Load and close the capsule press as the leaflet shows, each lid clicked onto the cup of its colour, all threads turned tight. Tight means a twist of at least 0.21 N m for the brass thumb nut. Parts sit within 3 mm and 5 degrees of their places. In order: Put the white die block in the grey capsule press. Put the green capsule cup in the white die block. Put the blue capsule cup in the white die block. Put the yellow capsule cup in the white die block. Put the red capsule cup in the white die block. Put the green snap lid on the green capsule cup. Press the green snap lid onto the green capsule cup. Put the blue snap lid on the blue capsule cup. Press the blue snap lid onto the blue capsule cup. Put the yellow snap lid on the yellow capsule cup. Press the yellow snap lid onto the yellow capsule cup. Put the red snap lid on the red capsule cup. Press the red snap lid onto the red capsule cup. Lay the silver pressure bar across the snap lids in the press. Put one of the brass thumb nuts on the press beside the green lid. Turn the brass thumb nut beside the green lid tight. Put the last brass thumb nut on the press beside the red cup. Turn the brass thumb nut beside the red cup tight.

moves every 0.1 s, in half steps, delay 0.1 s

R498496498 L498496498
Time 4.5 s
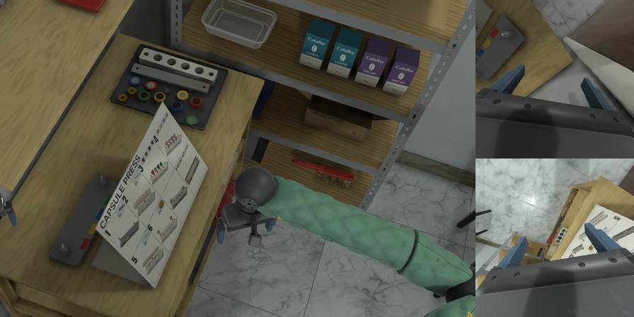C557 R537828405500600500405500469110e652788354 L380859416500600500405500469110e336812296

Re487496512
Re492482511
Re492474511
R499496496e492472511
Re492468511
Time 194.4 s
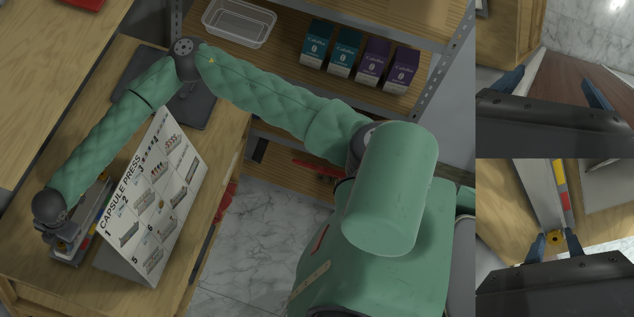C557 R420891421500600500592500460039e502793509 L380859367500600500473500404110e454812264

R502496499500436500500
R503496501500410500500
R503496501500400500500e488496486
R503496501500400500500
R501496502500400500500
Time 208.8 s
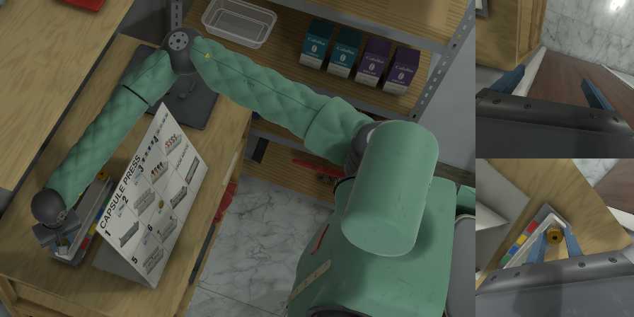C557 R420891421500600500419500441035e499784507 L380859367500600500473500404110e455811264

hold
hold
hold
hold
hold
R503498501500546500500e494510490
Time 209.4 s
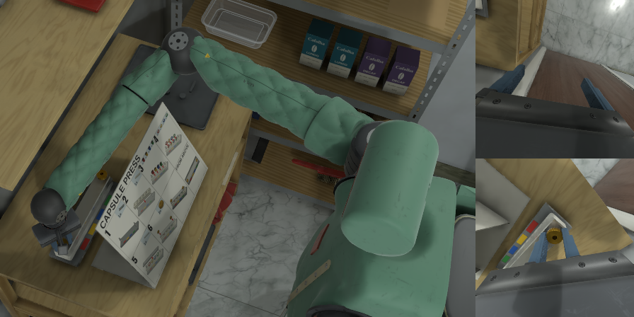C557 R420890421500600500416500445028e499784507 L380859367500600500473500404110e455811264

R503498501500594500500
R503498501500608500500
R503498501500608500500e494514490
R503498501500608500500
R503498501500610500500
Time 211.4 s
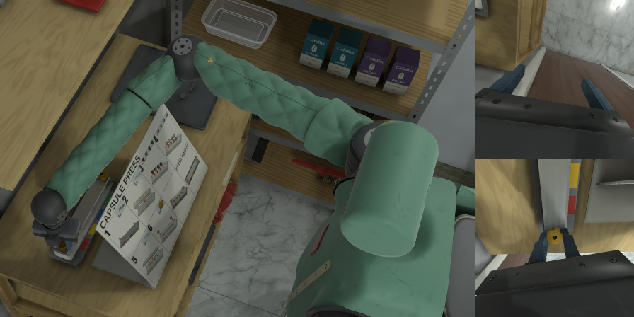C557 R420891421500600500595500470028e502793509 L380859367500600500473500404110e454812264

R502496504500524500500
hold
hold
R502496504500498500510
R502496504500498500507
hold
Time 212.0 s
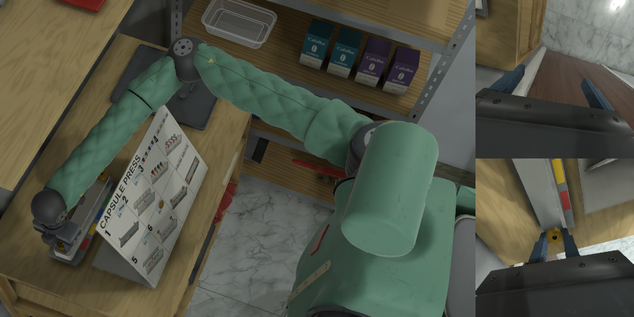C557 R420891421500600500592500460032e502793509 L380859367500600500473500404110e454812264

R503496503500500500500
R503496501500492500500
R503496501500454500500
R503498501500414500500
R503498501500398500500e491496489
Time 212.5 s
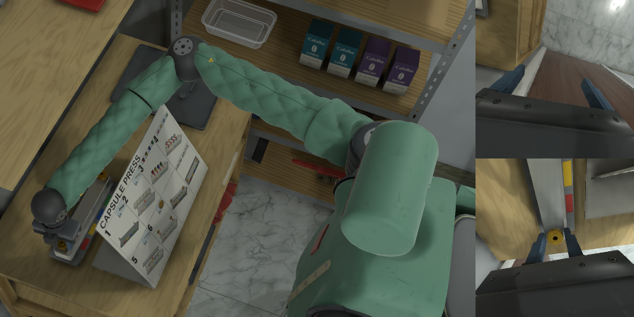C557 R420891421500600500600500493035e502792509 L380859367500600500473500404110e455812264

R503496501500394500500
R502496499500392500500
R504498500500394500500e490502487
R503496501500396500500
R503496501500392500500e491496489
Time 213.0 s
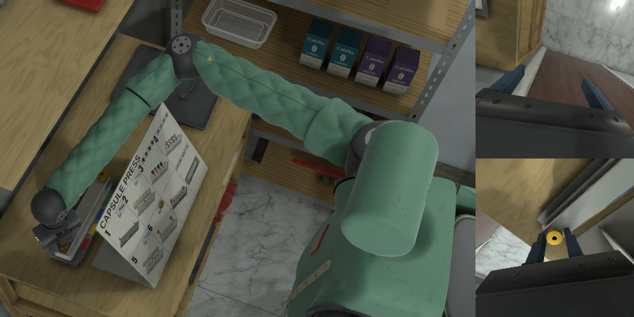C557 R420891421500600500559500581035e501789508 L380859367500600500473500404110e455811264

R503498501498394501500
R503496501498394501500
R503496501500392500500
R503496501500392500500e486500482
R503498501500392500500
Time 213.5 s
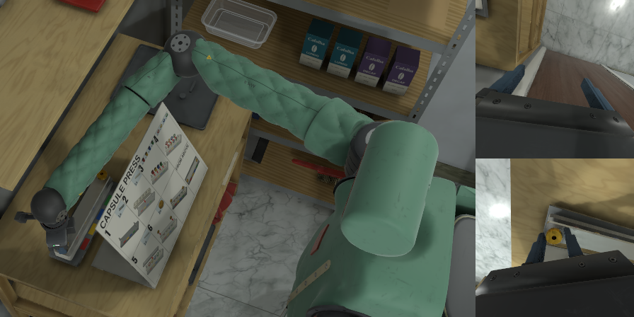C557 R420891421500600500462500593035e500787507 L380859367500600500473500404110e455812264

R503498501500394500500
R503498501500392500500
R503496501500394500500e490502487
R503496501500394500500
R503496501498402501500
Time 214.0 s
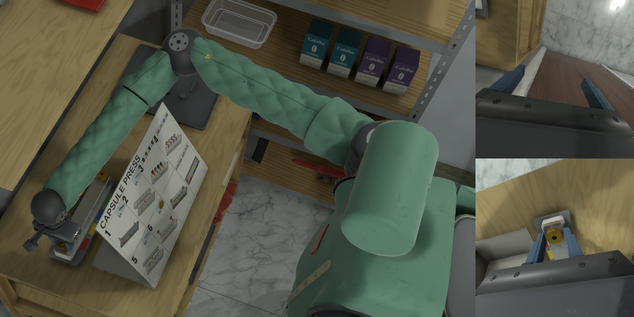C557 R420891421500600500400500508035e499784507 L380859367500600500473500404110e455812264

R503496501498440501500
R503498501500480500500
hold
R503498501500500500465
hold
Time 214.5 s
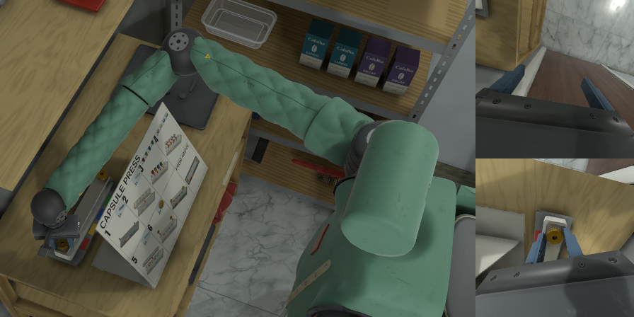C557 R420891421500600500401500490035e499785507 L380859367500600500473500404110e455812264

hold
R503496501
hold
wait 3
R503496501500542500500e494508490
R503496501500584500500
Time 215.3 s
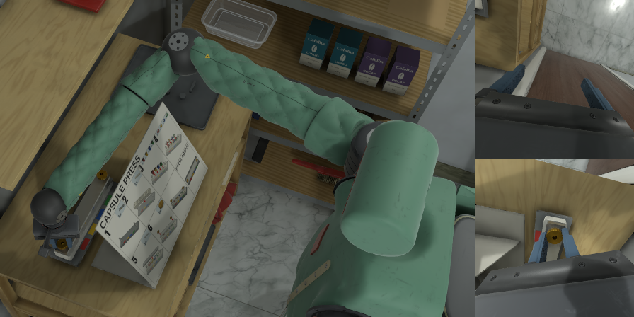C557 R420891421500600500400500503028e499784507 L380859367500600500473500404110e455812264

R503496501500596500500
R503496501500596500500
R501496502500598500500e494514490
R501496502500600500500
R501496502500600500500
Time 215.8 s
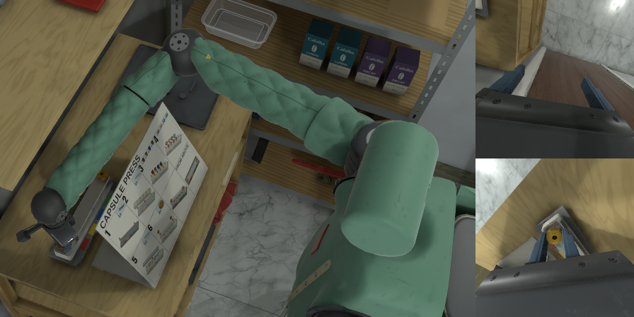C557 R420891421500600500450500587028e500786507 L380859366500600500473500404110e455812264

R501496502500598500500
R501496502500598500500
R501496502500598500500e493516488
R501496502500598500500
R501496502500600500500
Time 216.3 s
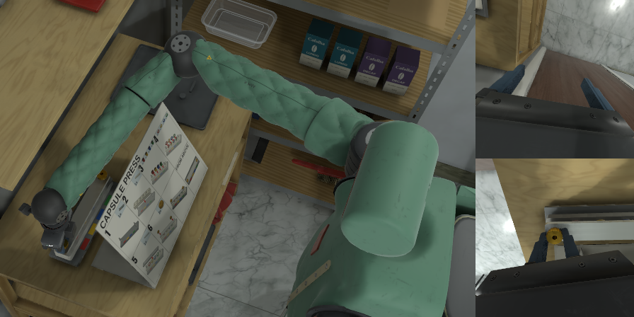C557 R420891421500600500531500595028e501788508 L380859367500600500473500404110e454812264

R502496504500600500500
R502494504500600500500e494512490
R502494504500598500500
R502494504502592499500
R502494504502560499500
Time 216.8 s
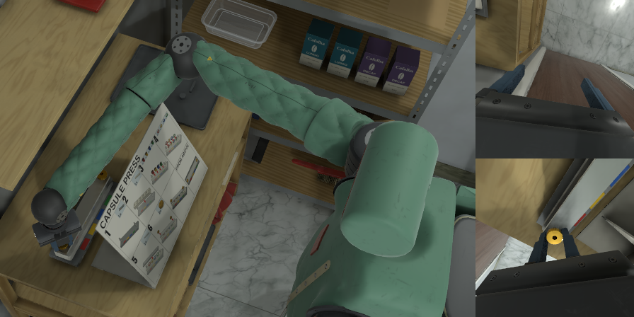C557 R420891421500600500596500529030e501790508 L379859367500600500473500404110e455812264

R503496501500524500500
hold
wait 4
R504494498
hold
hold
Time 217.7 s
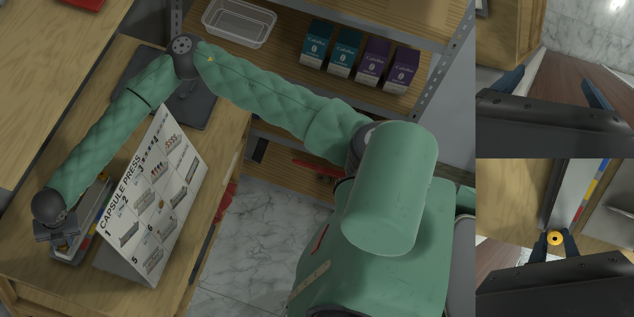C557 R420891421500600500597500525029e501791509 L379859367500600500473500404110e455812264

R504494498500502500510
R504494498500502500509
hold
hold
R503488501
R501470502
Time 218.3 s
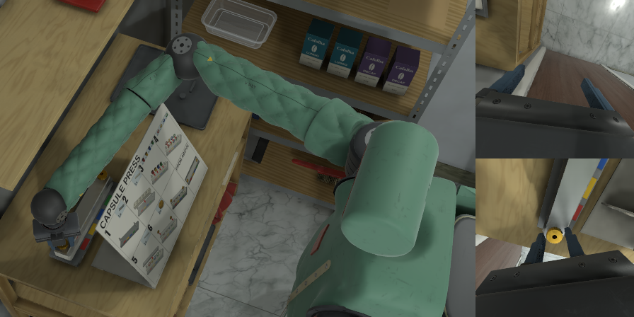C557 R420890421500600500597500524038e501790508 L380859366500600500474500404110e455812264

R504452509500502500532
R510440524500506500500
R515444548500510500500
R523460573498510501500e534484542
R527474588500510500500e544488549
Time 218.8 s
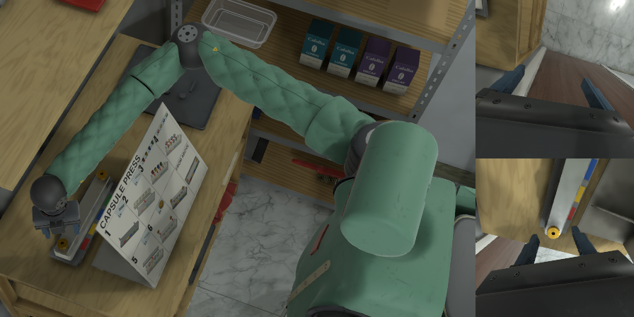C557 R422878428500600500598500519070e508783517 L380859367500600500473500404110e455811264

R530480594500510500500e549490551
R529482592500512500500
R527480593500512500500
R526480591500510500500
R528480590500510500500
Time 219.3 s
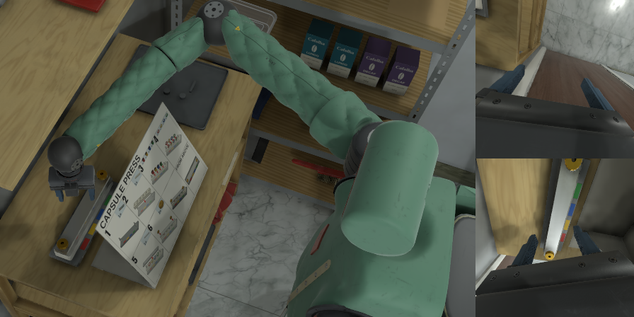C557 R430872456499600500600501508070e524779533 L380859367500600500474500404110e454812264

R527480588500510500500e543494532
R528480590499510498500e545492531
R528480590500510500500e547494530
R529480592502510499500
R525480583502510499500
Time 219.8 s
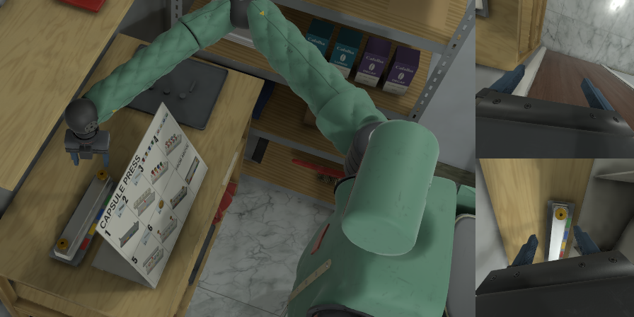C557 R437868481500600500600500498070e541776545 L380859367500600500473500404110e454812264

R522484571500512500500
R517488553500512500500
R514490540500510500500
R508492520500508500500
R503494507
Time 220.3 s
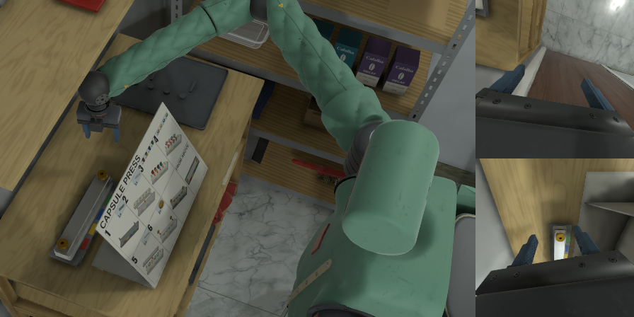C557 R440865495500600499599500489070e551775550 L380859367500600500473500404110e454812264

R502496499502500499500
R501496497
hold
hold
hold
R500496496
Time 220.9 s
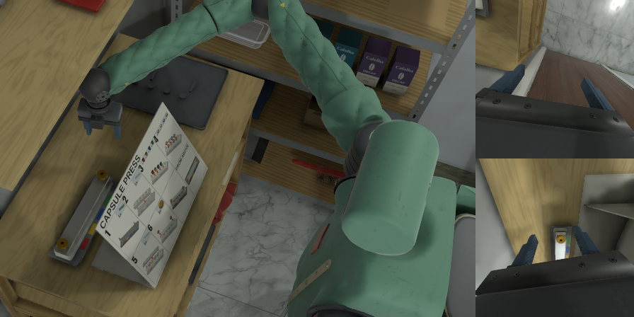C557 R440865495500600500599500488070e551775550 L380859367500600500473500404110e454812264

hold
hold
hold
hold
hold
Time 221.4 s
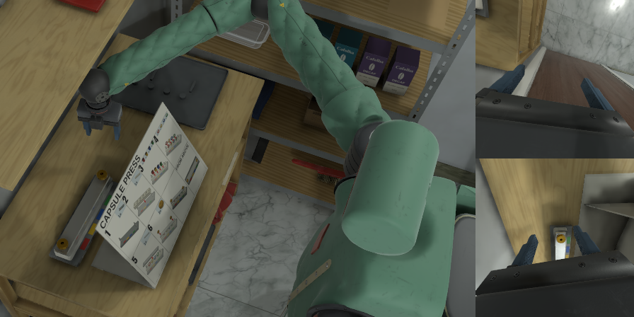C557 R440865495500600500599500488070e550775550 L380859367500600500473500404110e454812264

hold
hold
hold
hold
hold
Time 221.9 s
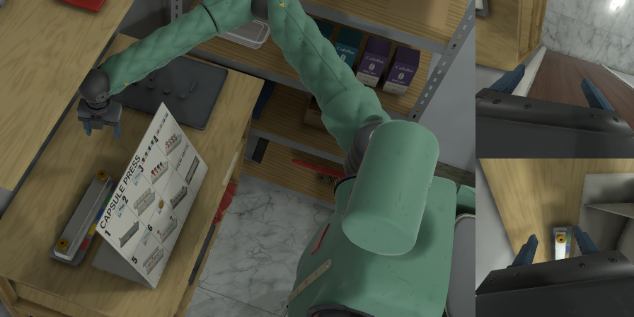C557 R440865495500600500599500488070e550775550 L380859367500600500473500404110e454812264

done
